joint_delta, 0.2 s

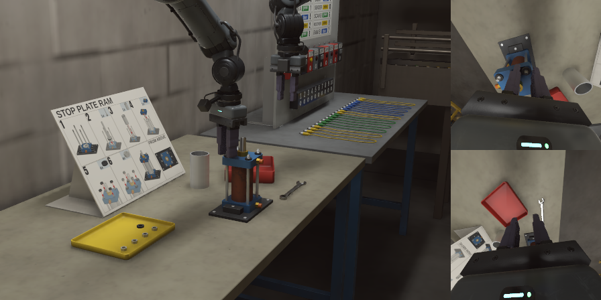R joints 52 67 -86 121 -69 -28 48, 304 -312 255, 0 0 -100, -100 0 0, 30. L joints 68 10 -118 91 -58 -22 55, 333 28 163, 0 0 -100, 90 -43 0, 25. Torso joints 712. Base. Camera -311 1336 564, 43 -86 -26, -89 -45 1

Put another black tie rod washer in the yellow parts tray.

L498499499496503499497487 B500500500
